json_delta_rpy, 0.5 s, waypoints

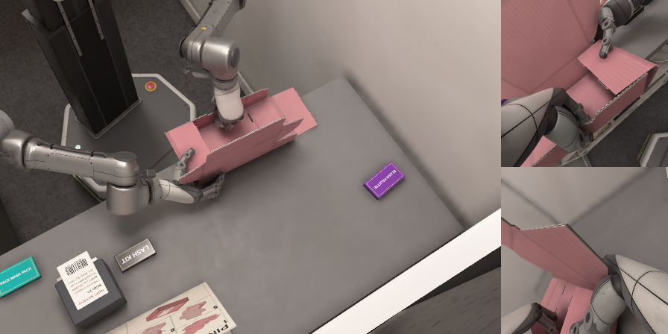R 548 -92 921, -22 95 -22, 90 11 -42, 80, tips 11 2 133, 24 98 135, 6 100 135, -11 100 131. L 464 48 884, -30 10 -95, -88 37 31, 0, tips 17 -40 134, 26 -54 134, 7 -54 132, -11 -51 130. Base. Camera 951 -451 2170, -23 32 -92, 74 68 5

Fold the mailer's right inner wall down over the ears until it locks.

{"right": {"position": {"x": -0.7, "y": 0.4, "z": -2.1}, "rotation": {"roll": -0.2, "pitch": -0.3, "yaw": -0.5}, "grip": 0.70, "thumb": {"thumb_x": 0.0, "thumb_y": 5.0, "thumb_z": 0.4}, "index": {"index_x": 0.8, "index_y": -5.7, "index_z": 0.0}, "middle": {"middle_x": 0.0, "middle_y": -4.3, "middle_z": 0.0}, "ring": {"ring_x": 0.0, "ring_y": -5.5, "ring_z": -0.3}}, "left": {"position": {"x": 0.0, "y": -0.6, "z": 0.3}, "rotation": {"roll": 0.0, "pitch": 0.4, "yaw": 0.0}, "thumb": {"thumb_x": 1.0, "thumb_y": -33.0, "thumb_z": -15.0}, "index": {"index_x": -3.8, "index_y": 12.1, "index_z": -6.3}, "middle": {"middle_x": -2.0, "middle_y": 10.0, "middle_z": -6.0}, "ring": {"ring_x": -0.5, "ring_y": 3.2, "ring_z": -1.5}}, "base": {"forward": -0.1, "left": 0.0, "turn_left": 0.0}}
